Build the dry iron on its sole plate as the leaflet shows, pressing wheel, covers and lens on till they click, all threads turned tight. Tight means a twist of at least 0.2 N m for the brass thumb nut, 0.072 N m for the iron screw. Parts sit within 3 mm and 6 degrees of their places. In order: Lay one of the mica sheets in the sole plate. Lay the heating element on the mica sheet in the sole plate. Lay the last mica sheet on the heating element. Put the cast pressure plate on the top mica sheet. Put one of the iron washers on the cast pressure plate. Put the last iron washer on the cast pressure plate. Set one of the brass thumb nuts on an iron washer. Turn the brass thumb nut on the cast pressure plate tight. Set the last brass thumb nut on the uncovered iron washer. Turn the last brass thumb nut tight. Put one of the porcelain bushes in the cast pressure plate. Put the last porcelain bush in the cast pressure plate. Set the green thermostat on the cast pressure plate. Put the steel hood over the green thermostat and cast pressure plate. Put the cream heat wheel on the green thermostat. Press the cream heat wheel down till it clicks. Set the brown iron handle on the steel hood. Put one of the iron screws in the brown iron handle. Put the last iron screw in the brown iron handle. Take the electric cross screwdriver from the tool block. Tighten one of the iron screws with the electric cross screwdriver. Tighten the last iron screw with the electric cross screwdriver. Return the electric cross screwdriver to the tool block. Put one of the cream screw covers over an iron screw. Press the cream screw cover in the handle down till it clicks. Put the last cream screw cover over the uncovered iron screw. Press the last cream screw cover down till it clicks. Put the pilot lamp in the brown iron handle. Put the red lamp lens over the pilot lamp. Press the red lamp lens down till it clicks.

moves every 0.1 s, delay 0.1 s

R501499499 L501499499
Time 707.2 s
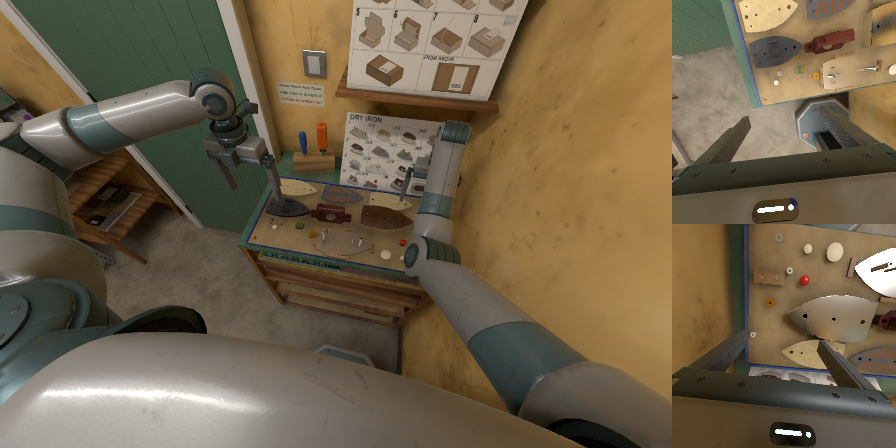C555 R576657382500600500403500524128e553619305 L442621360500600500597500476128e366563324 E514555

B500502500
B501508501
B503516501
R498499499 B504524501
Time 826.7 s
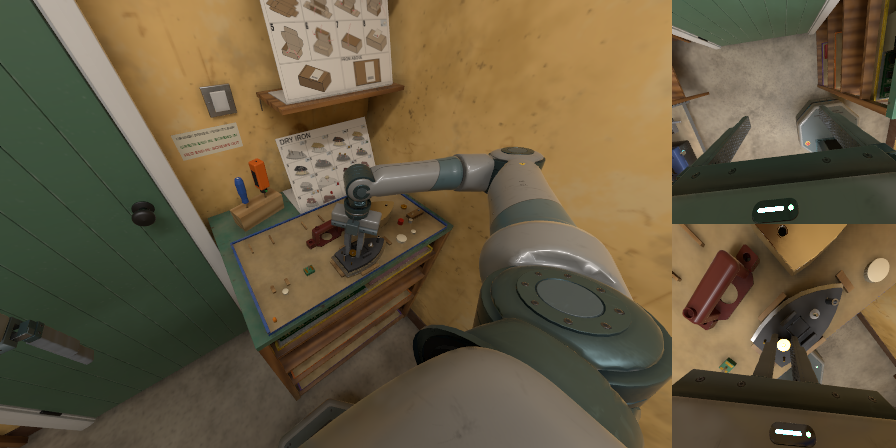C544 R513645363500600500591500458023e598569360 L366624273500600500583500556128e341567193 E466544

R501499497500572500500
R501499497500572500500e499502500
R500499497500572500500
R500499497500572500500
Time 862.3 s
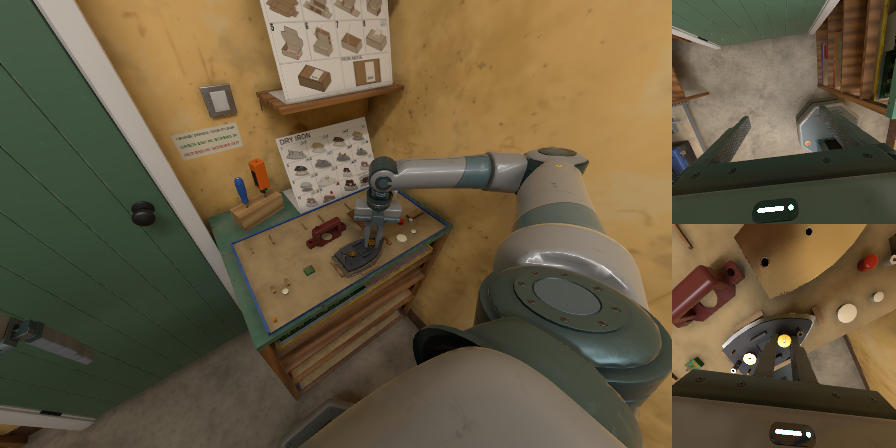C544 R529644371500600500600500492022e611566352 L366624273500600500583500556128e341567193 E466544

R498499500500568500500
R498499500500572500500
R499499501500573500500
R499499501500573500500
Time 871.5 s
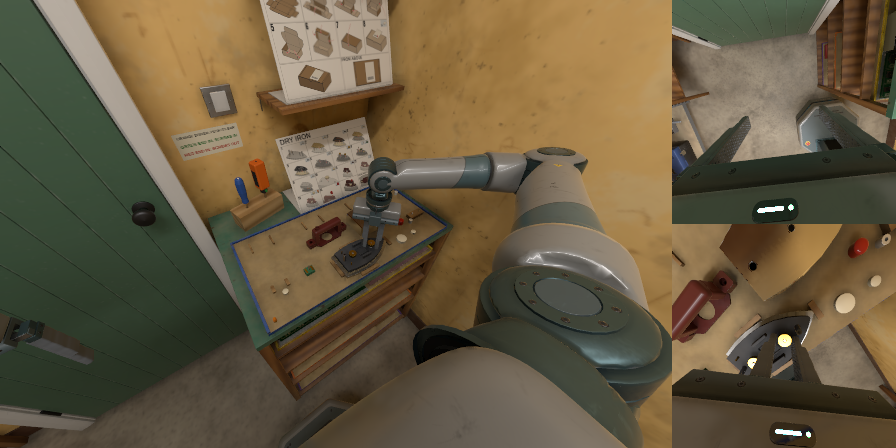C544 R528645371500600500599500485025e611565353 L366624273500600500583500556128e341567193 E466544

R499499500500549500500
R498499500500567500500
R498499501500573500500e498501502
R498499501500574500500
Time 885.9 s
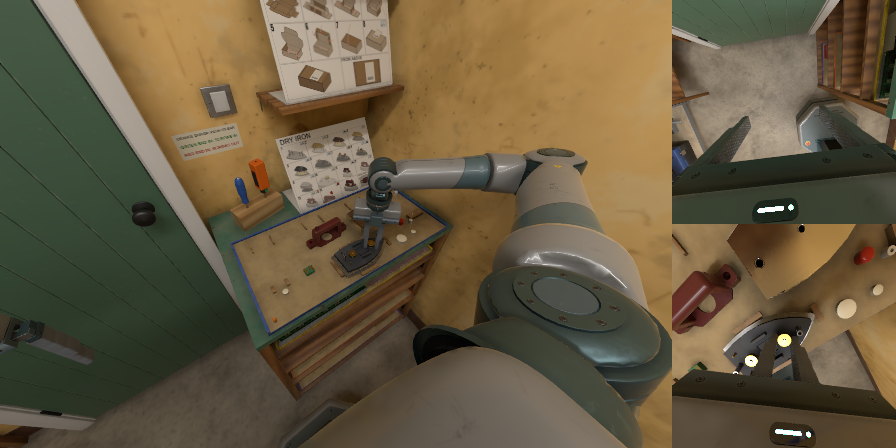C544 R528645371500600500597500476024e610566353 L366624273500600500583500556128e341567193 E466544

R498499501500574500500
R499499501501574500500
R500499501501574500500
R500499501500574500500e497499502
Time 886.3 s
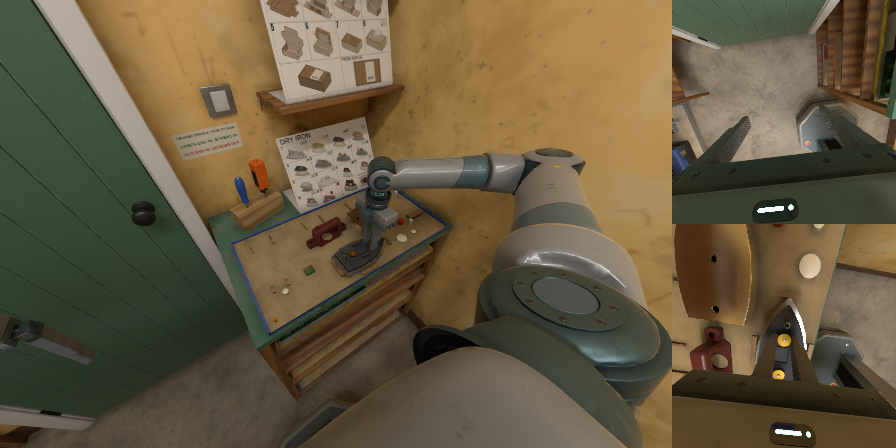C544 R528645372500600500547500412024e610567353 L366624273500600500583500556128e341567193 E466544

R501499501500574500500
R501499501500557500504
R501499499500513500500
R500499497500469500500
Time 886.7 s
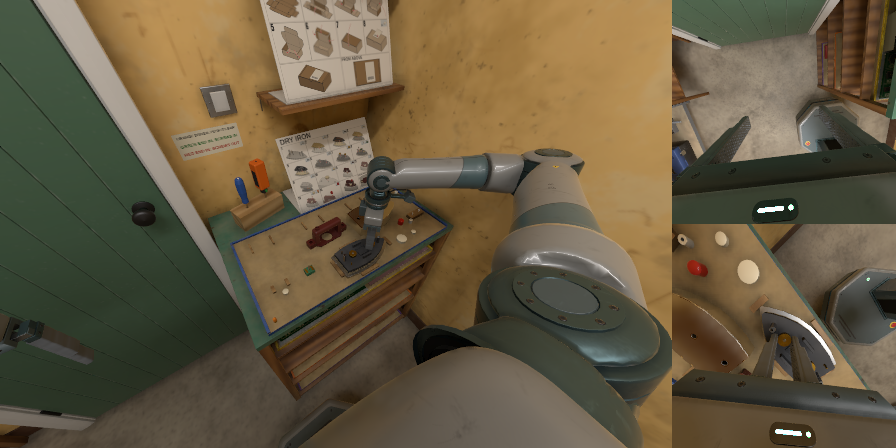C544 R528645373500600500468500405026e610567353 L366624273500600500583500556128e341567193 E466544

R500499497500440500500
R500499497500429500500
R501499497500427500500
R501499497500426500500
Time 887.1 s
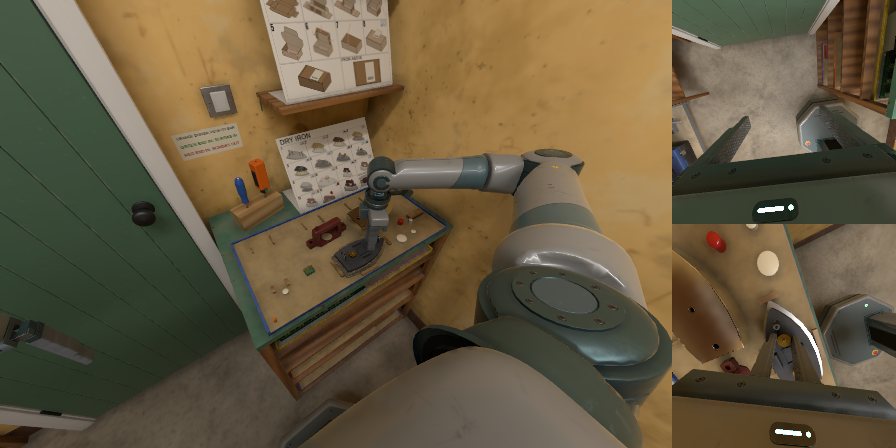C544 R528645372500600500514500401028e610567353 L366624273500600500583500556128e341567193 E466544

R502499497500426500500e499497501
R502499497500426500500
R503499498500426500500
R503499499500429500497
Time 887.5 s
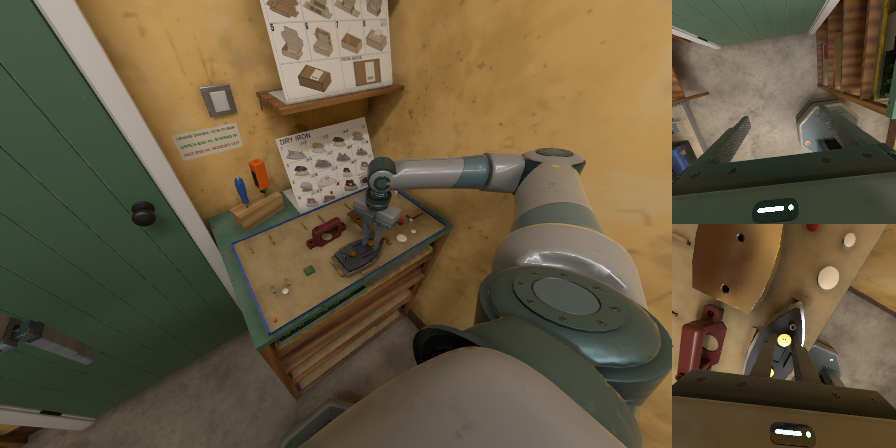C544 R528645371500600500584500445028e610566353 L366624273500600500583500556128e341567193 E466544

R502499499500463500500
R500499499501509500497
R498499500501547500500
R498499500500565501500e496500502
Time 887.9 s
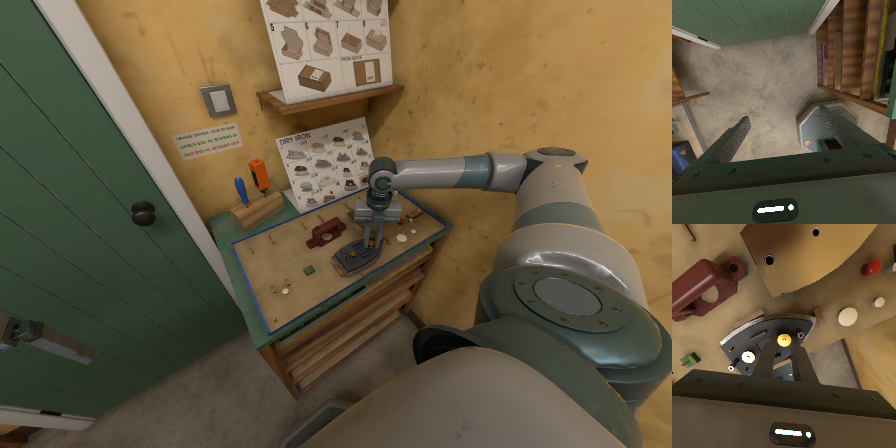C544 R529645371500600500600500492025e610566353 L366624273500600500583500556128e341567193 E466544

R498499501500571501500
R498499501500573501500
R499499501500575500500
R499499501500575500500
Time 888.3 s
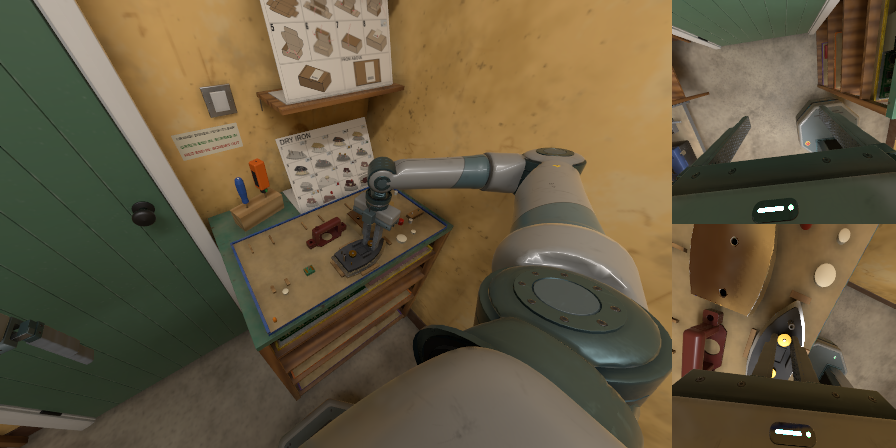C544 R528645372500600500566500425024e610566353 L366624274500600500583500556128e341567193 E466544

R500499501500575500500
R501499501500575500500e499500501
R501499501500561500500
R501499500500537500500
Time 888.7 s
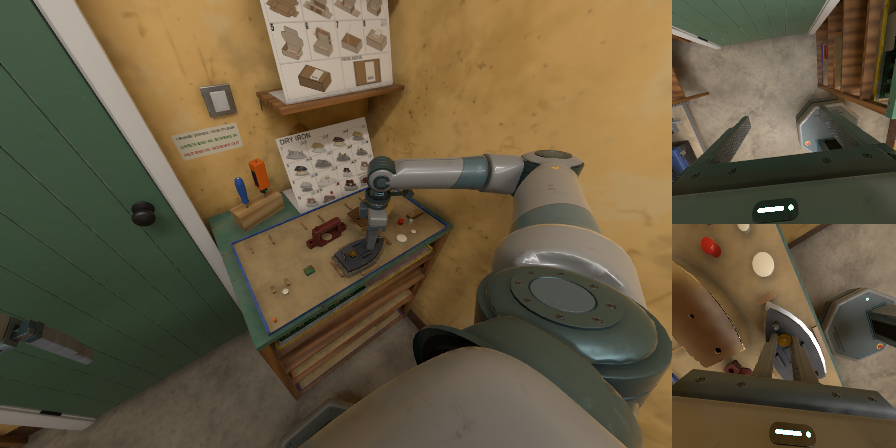C544 R528645372500600500486500401024e610567353 L366624273500600500583500556128e341567193 E466544

R501499499500516500500
hold
hold
hold
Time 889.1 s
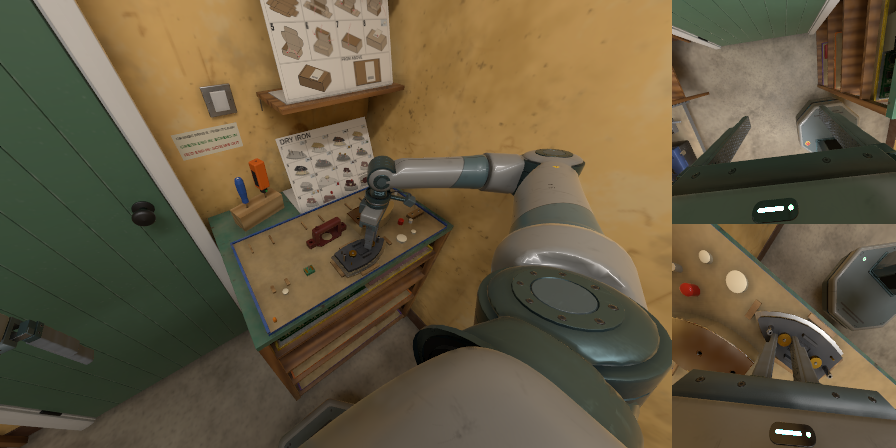C544 R528645373500600500455500411024e610567353 L366624273500600500583500556128e341567193 E466544

R500499498500476500504
R500499497500452500500
R500499496500433500500
R500499496500427500500
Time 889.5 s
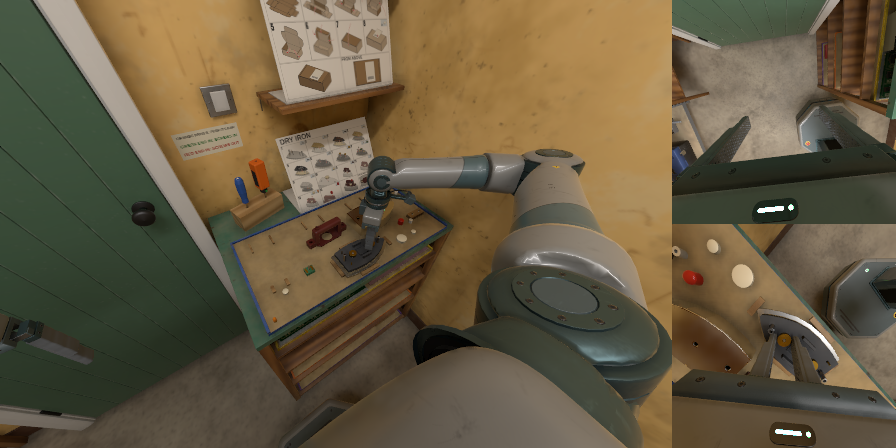C544 R528645373500600500475500403028e610567353 L366624273500600500583500556128e341567193 E466544

R501499497500425500500
R501499497501425500500e499496501
R502499498501426500500
R502498498501427500500
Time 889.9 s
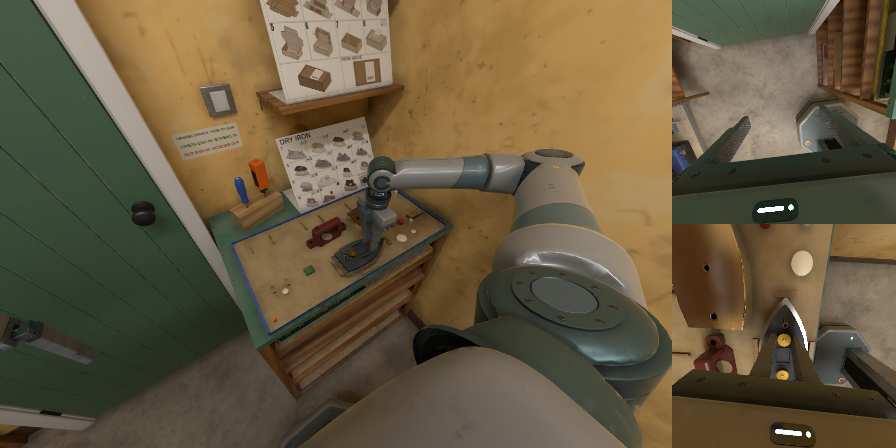C544 R528645372500600500556500417028e610567353 L366624273500600500583500556128e341567193 E466544

R503499498500428500500
R503499498500431500497
R502499499500465500496
R500499499500511500497
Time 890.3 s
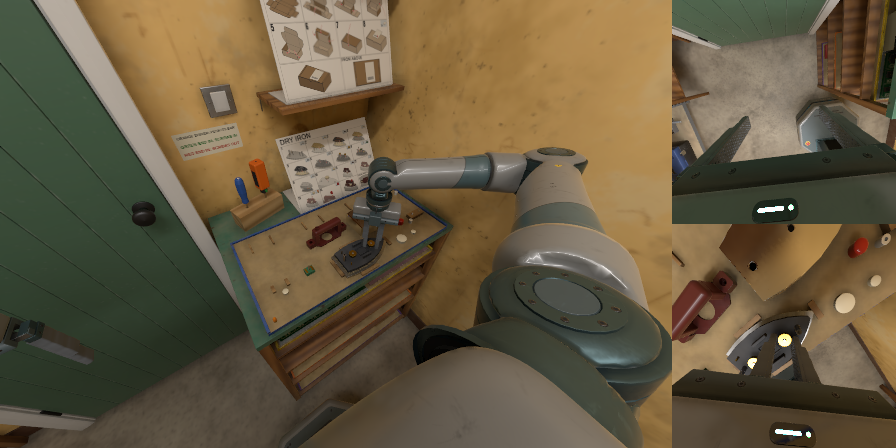C544 R528645371500600500599500485025e611566353 L366624273500600500583500556128e341567193 E466544

R498499500500549500500
R498499500500567500497e495502503
R498499501500573500500
R498499501500574500500
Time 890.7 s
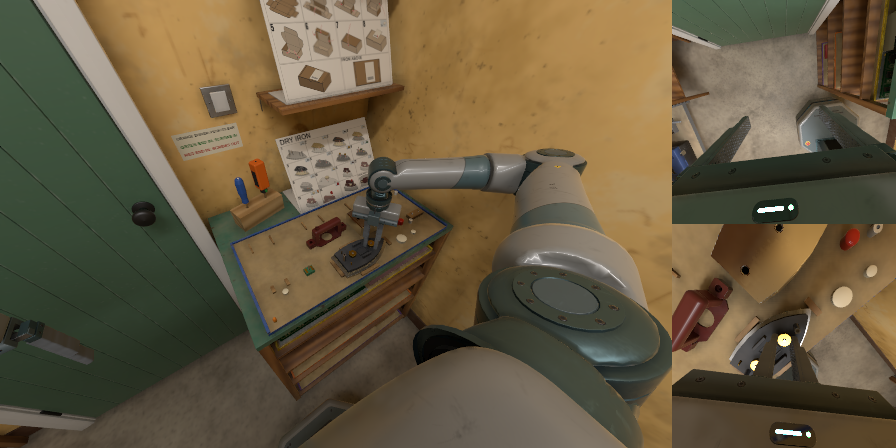C544 R528645371500600500590500457023e610566353 L366624273500600500583500556128e341567193 E466544

R499499501500574500500
R499499501500574500500e497501502
R500499501500574500500
R501499501500574500500
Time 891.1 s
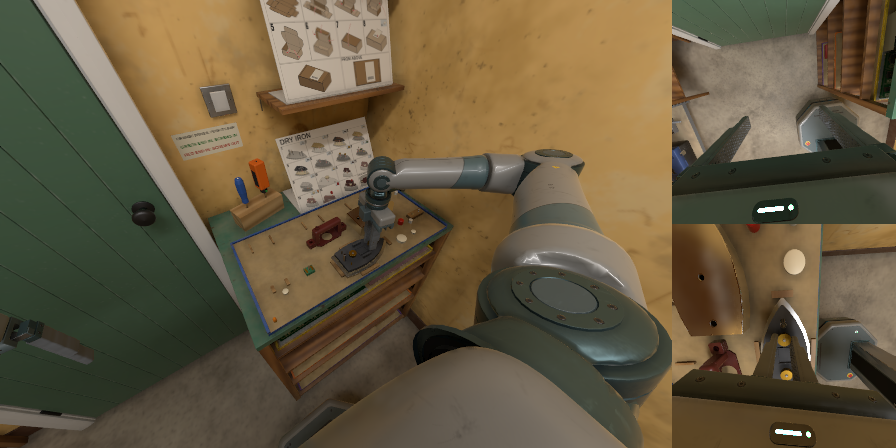C544 R528645372500600500527500404023e610567353 L366624273500600500583500556128e341567193 E466544

R501499501500557500505
R501499499500513500500
R500499498500469500500
R500499497500440500500
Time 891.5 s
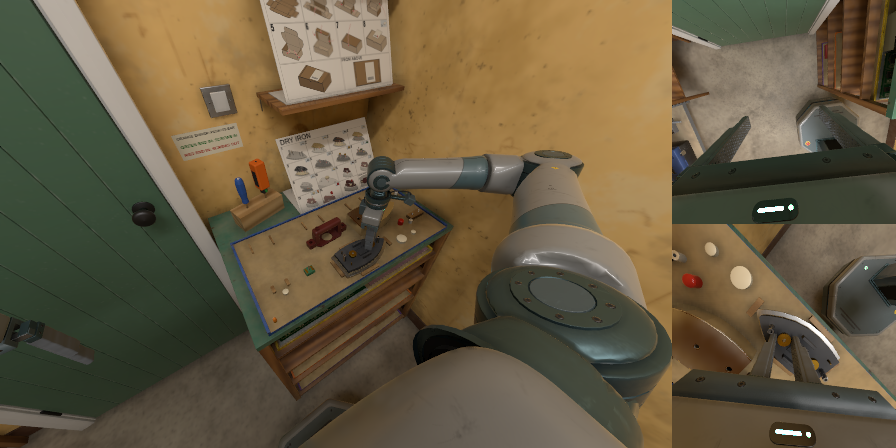C544 R528645373500600500464500407028e610567353 L366624273500600500583500556128e341567193 E466544

R500499497500430500500e498497502
R501499497500427500500
R501499497501426500500
R502499497501426500500
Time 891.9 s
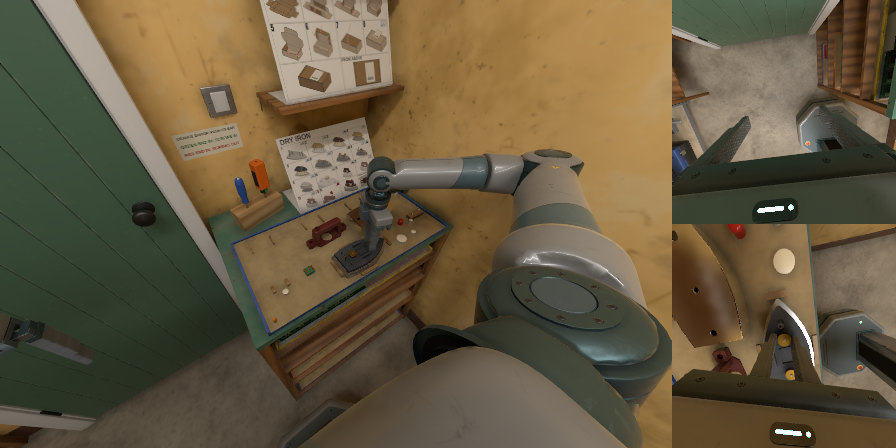C544 R528645372500600500535500406028e610567353 L366624273500600500583500556128e341567193 E466544

R502499497500426500500
R503499498500426500500
R503499499500429500497e501496500
R502499499500463500500
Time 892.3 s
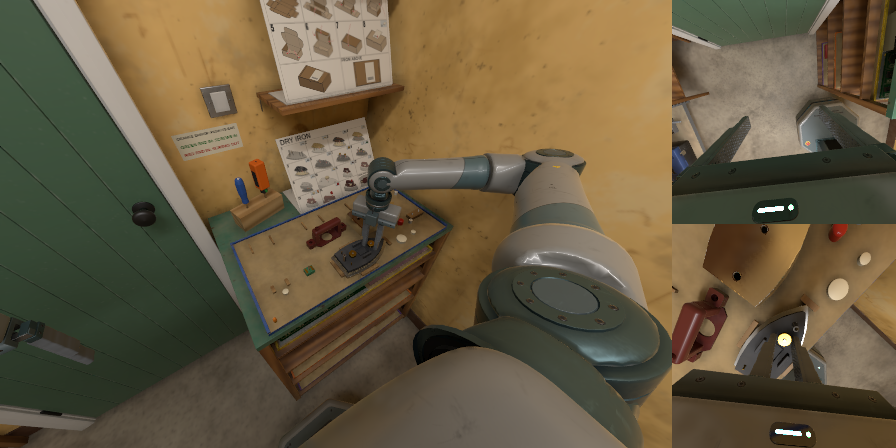C544 R528645371500600500593500464028e610566353 L366624273500600500583500556128e341567193 E466544

R500499499500508500497
R498499499500547500500
R498499500500565500500
R498499500500571500500
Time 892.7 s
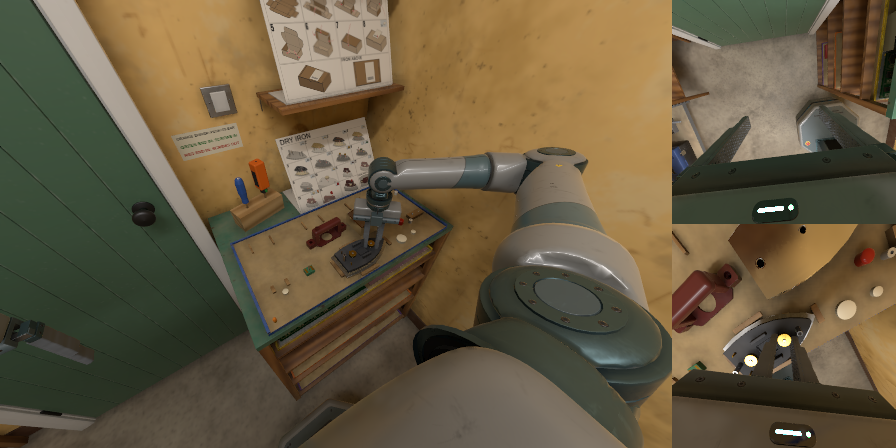C544 R528645371500600500597500477024e610566353 L366624273500600500583500556128e341567193 E466544

R498499501500573500500
R499499501500575500500e497501502
R499499501500575500500
R500499501500575500500
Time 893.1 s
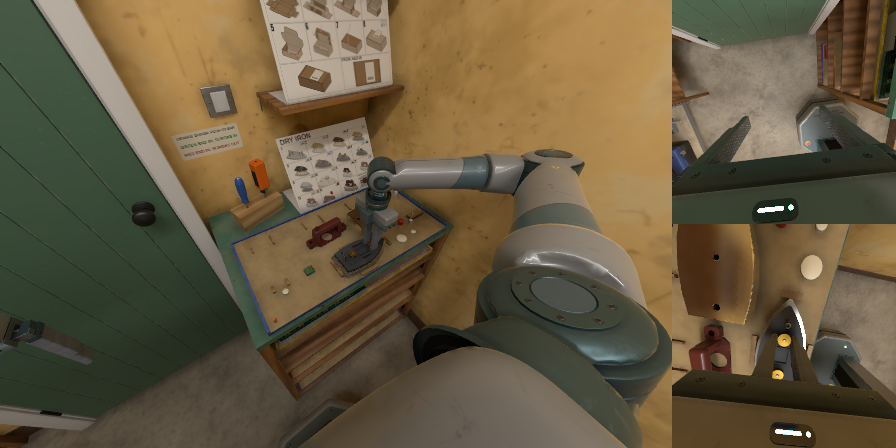C544 R528645372500600500549500413023e610567353 L366624273500600500583500556128e341567193 E466544

R500499501500575500497
R501499501500561500500
R501499500500538500508
hold
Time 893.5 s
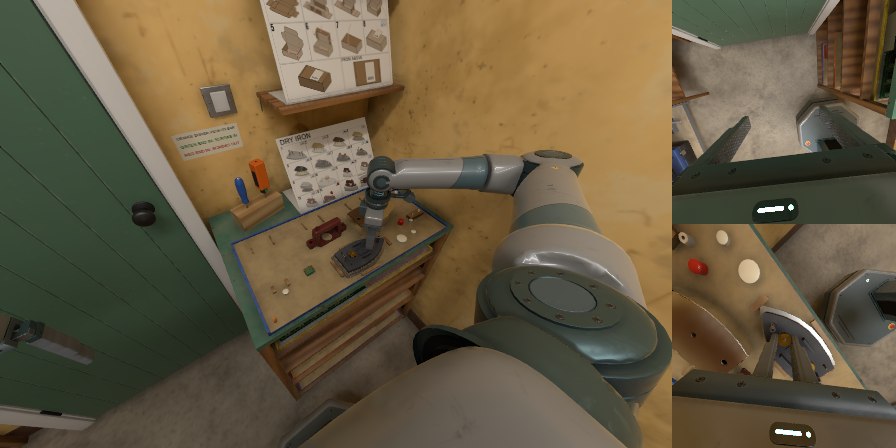C544 R528645373500600500469500405023e610567353 L366624273500600500583500556128e341567193 E466544

hold
hold
hold
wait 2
R500499498500481500510
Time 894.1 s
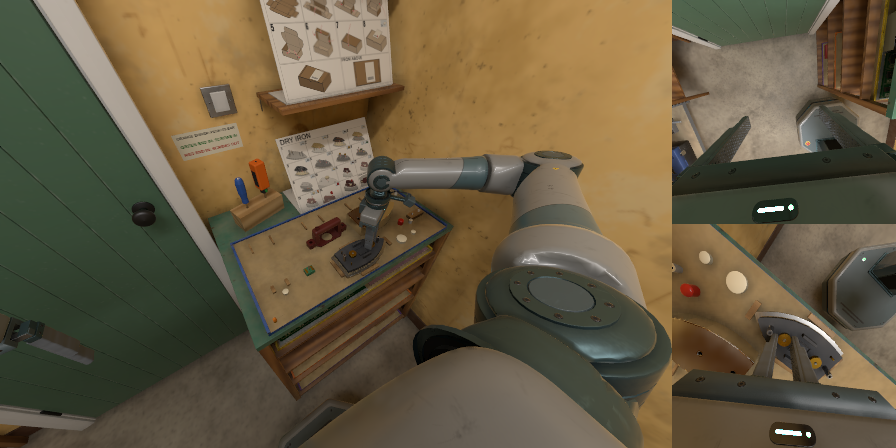C544 R528645373500600500455500411024e610568353 L366624273500600500583500556128e341567193 E466544

R500499497500462500505e498497502
R499499497500446500500
R500499497500441500500
R501499497500440500500
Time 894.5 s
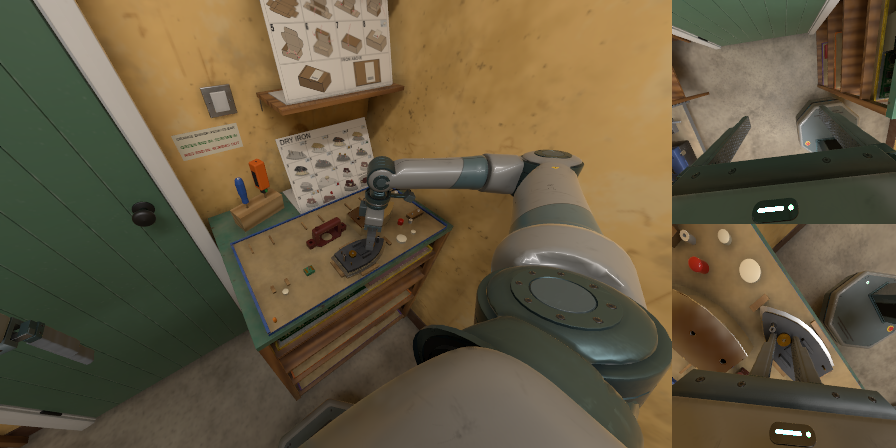C544 R528645372500600500487500401029e610567353 L366624273500600500583500556128e341567193 E466544

R501499497500439500500
R501499498501439500500
R501499498501442500500
R501499498500459500500
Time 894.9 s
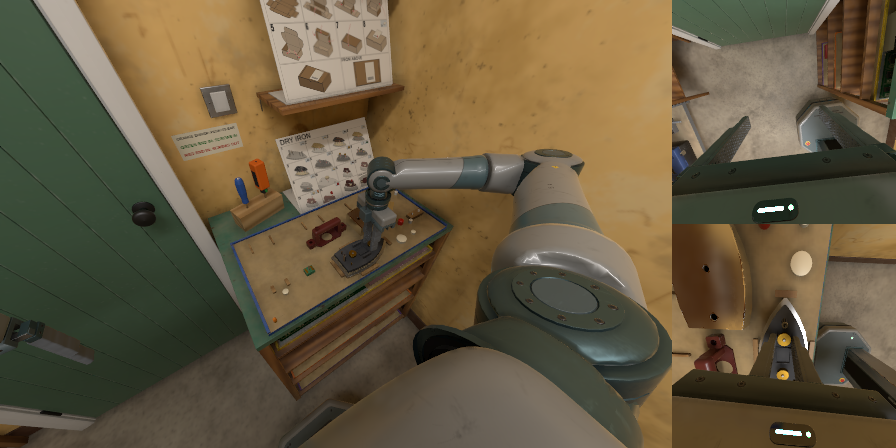C544 R528645372500600500554500416029e610567353 L366624273500600500583500556128e341567193 E466544

R501499498500478500484
R501499499500492500500
hold
hold
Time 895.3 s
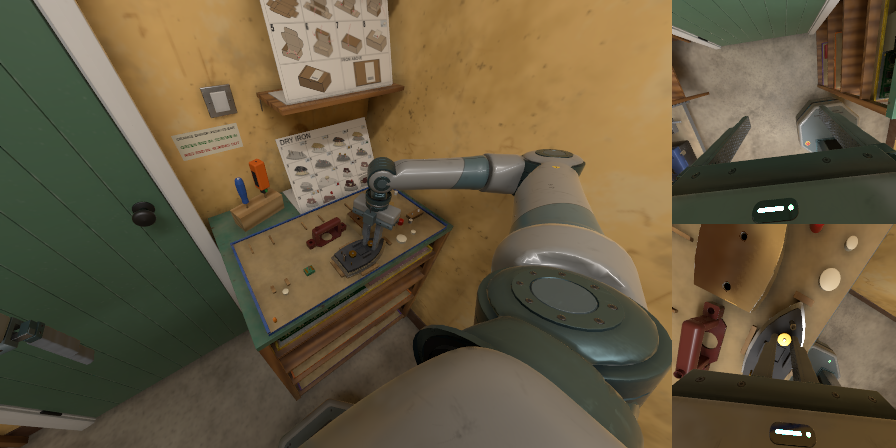C544 R528645371500600500580500440024e610567353 L366624273500600500583500556128e341567193 E466544

R500499500500502500500
R500499500500511500500
R500499500500519500500
R500499500500518500500
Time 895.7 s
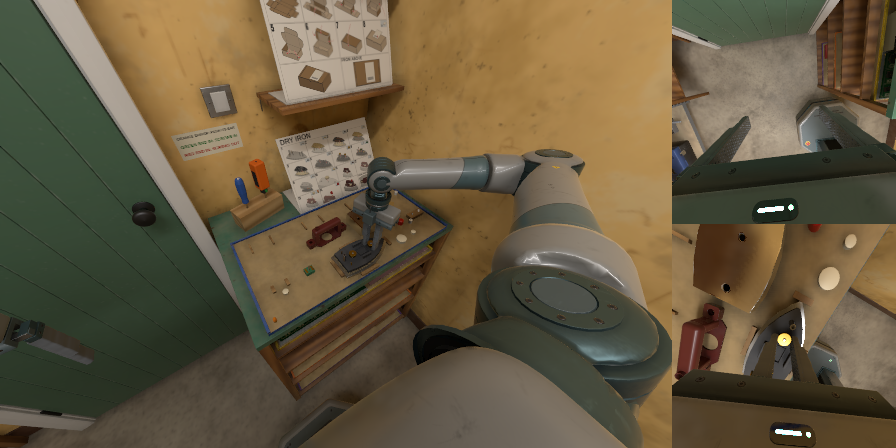C544 R528645372500600500577500436024e610567353 L366624274500600500583500556128e341567193 E466544

R500499500500512500500
hold
hold
hold
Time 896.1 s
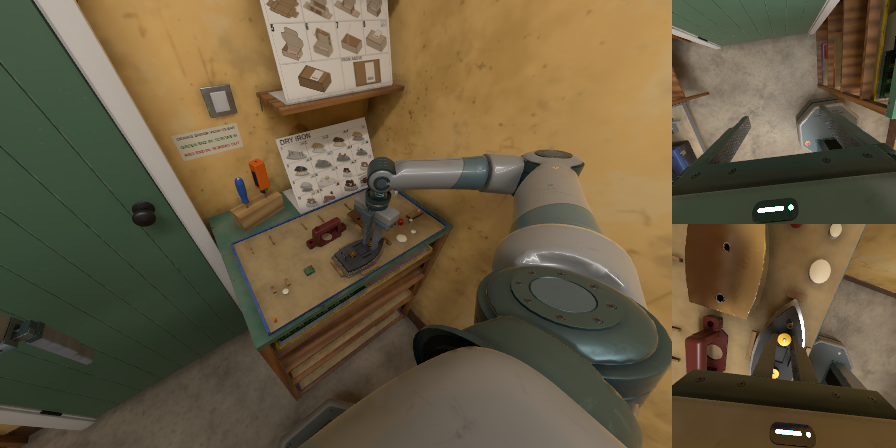C544 R528645372500600500568500426024e610567353 L366624274500600500583500556128e341567193 E466544

hold
R500499500500507500500e498498502
R500499500500513500500
R500499500500513500500
hold
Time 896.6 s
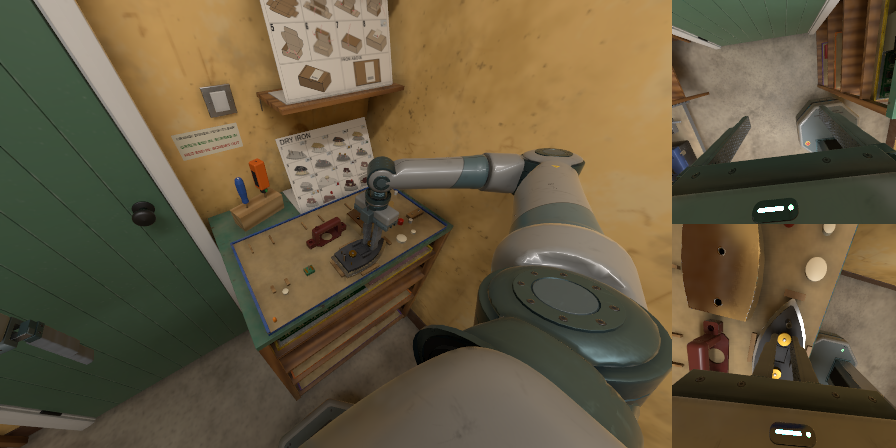C544 R528645372500600500561500421024e610566353 L366624274500600500583500556128e341567193 E466544

hold
hold
hold
R501499499500507500500
R500499500500513500500
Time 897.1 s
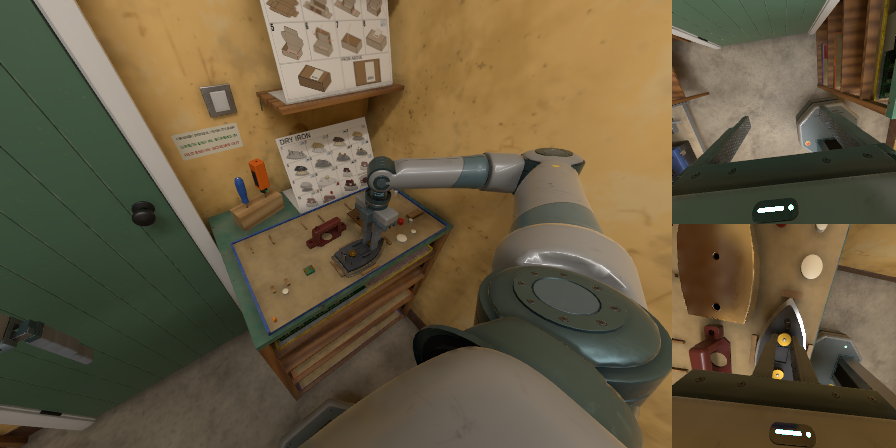C544 R528645372500600500558500419024e610566353 L366624274500600500583500556128e341567193 E466544

R500499500500513500500
hold
hold
R501499499
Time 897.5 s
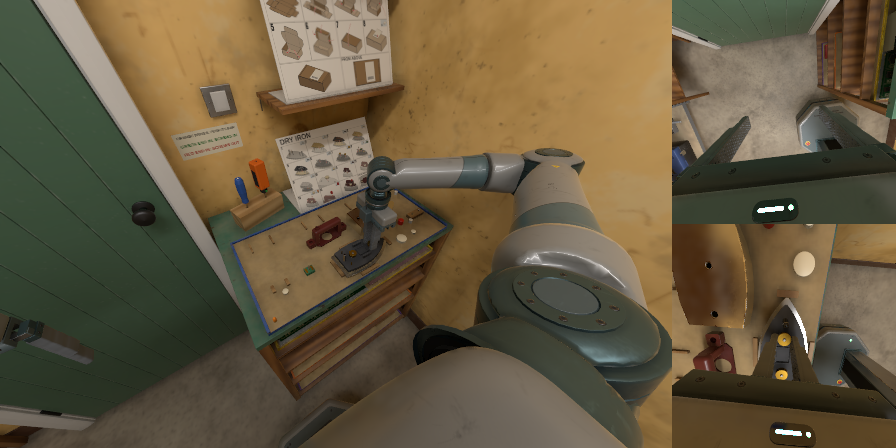C544 R528645372500600500548500412024e610566353 L366624274500600500583500556128e341567193 E466544

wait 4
R502499499
hold
hold
R502499499500507500500
R502499499500513500500
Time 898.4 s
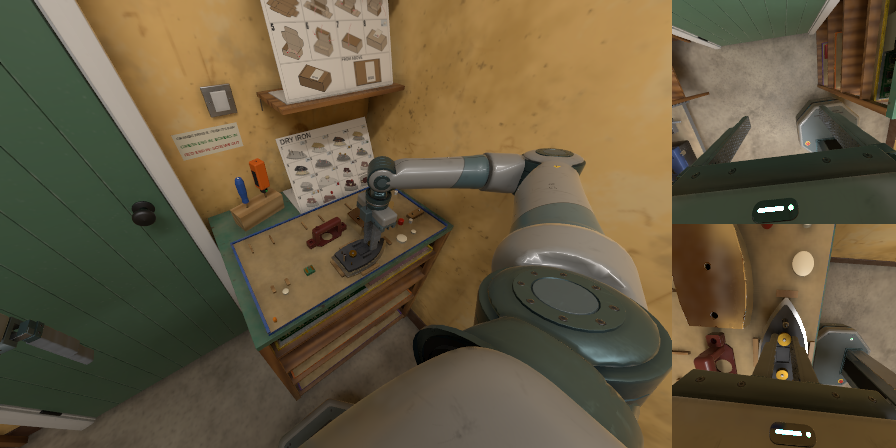C544 R528645372500600500547500412024e610566353 L366624273500600500583500556128e341567193 E466544

R502499499500513500500
hold
R502499499
hold
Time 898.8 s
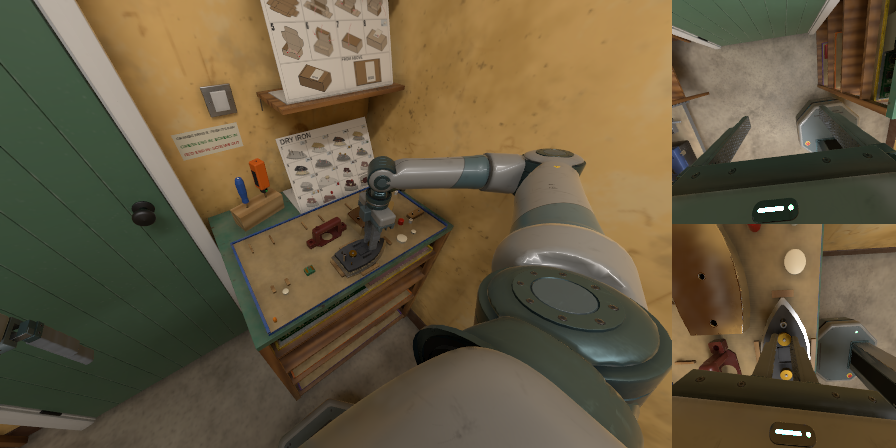C544 R528644372500600500537500407024e610566353 L366624273500600500583500556128e341567193 E466544

hold
R502499499500501500510
R502499499500501500505
hold
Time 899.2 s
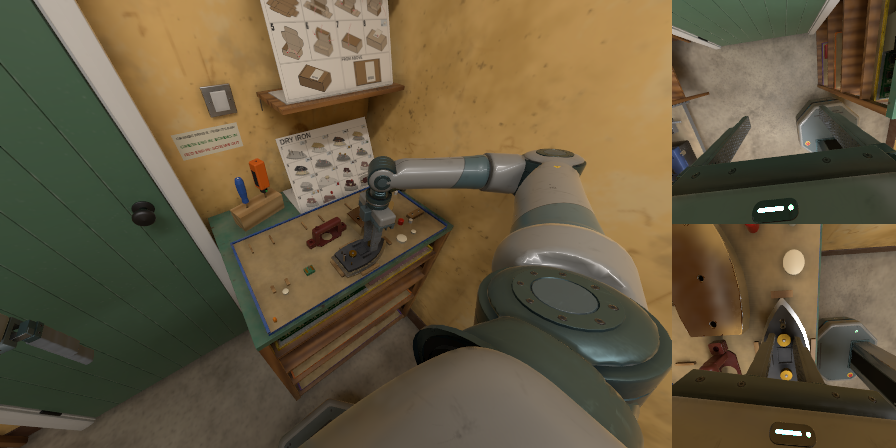C544 R528645372500600500537500407034e610566353 L366624273500600500583500556128e341567193 E466544

hold
hold
hold
hold
hold
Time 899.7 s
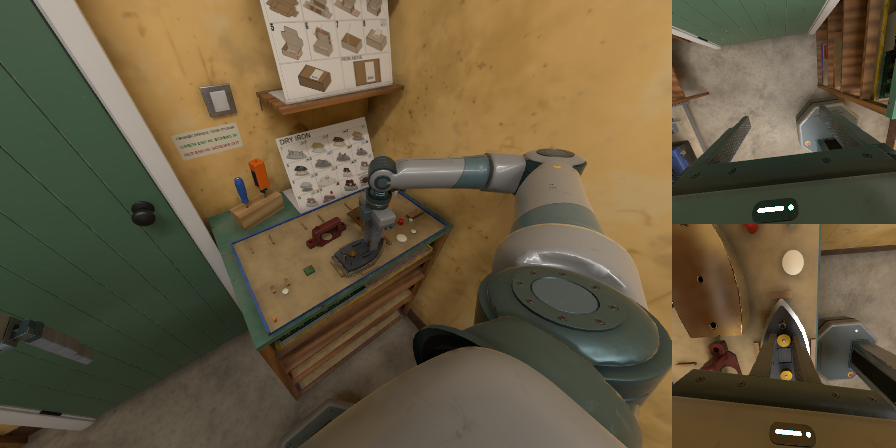C544 R528645372500600500536500407029e610566353 L366624273500600500583500556128e341567193 E466544

hold
R500499499
R499499499
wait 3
R501487499
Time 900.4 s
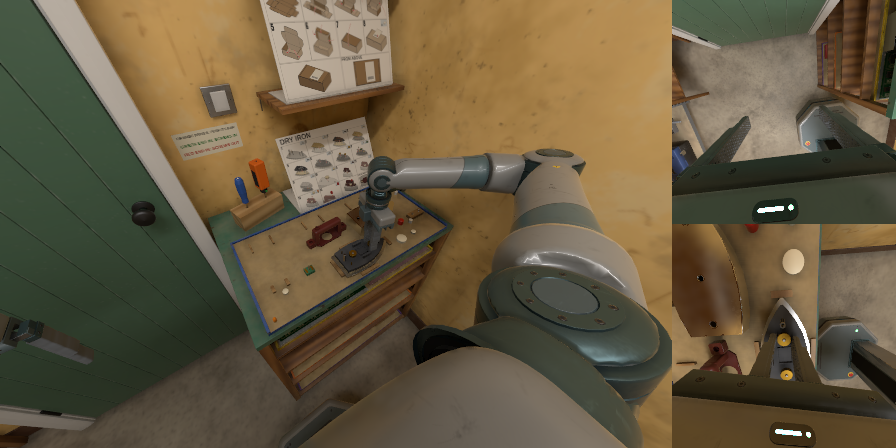C544 R528644372500600500536500407029e610566353 L366624273500600500583500556128e341567193 E466544

R503477501500502500496
R511472508501514500500
R521476516500529500500
R532485525500544500500
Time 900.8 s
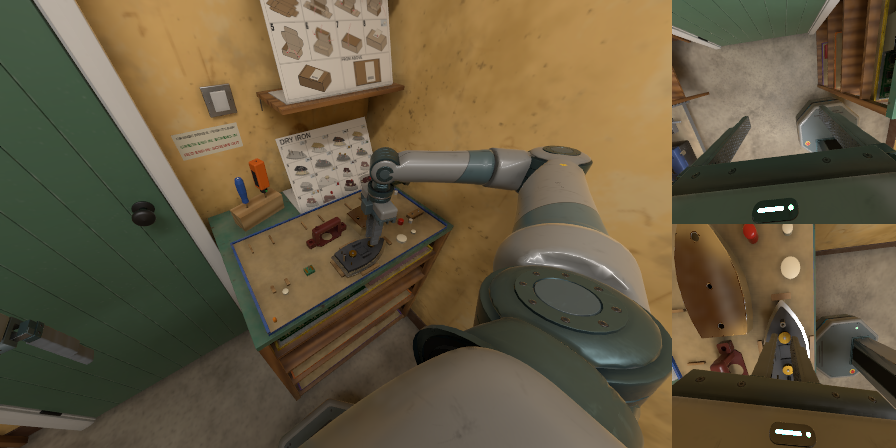C544 R529638373500600500529500404025e611565352 L366624273500600500583500556128e341567193 E466544

R539492531500553500500
R543497534500558500500
R544499535500560500500
R544499534500560500500
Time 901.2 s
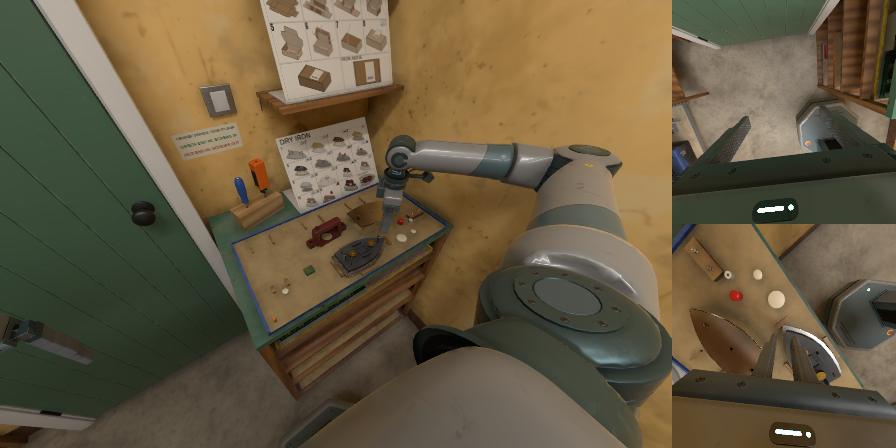C544 R542635384500600500470500405025e618562347 L366624273500600500583500556128e341567193 E466544

R544499534500560499500
R544499535500560499500
R544499535501560499500
R544500534501560500500
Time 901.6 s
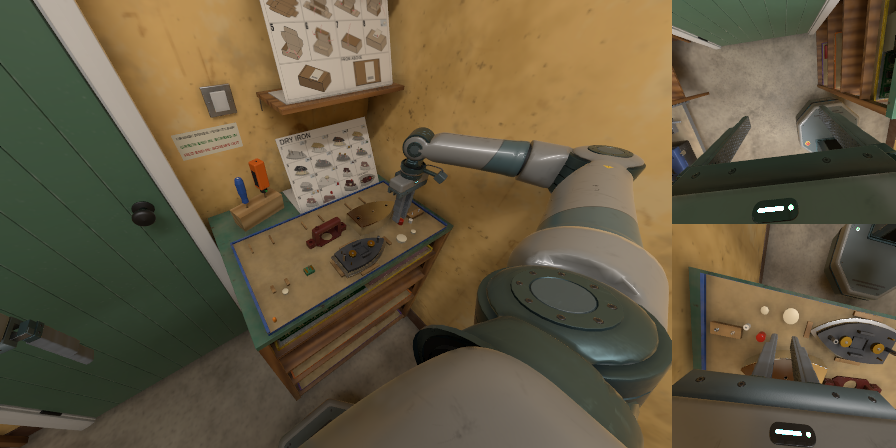C544 R556635395500600499416500446025e622560343 L366624274500600500583500556128e341567193 E466544

R542501532501557500500
R534508526501546500500e501499500
R523516518500532500500e497500504
R513520510500517499500
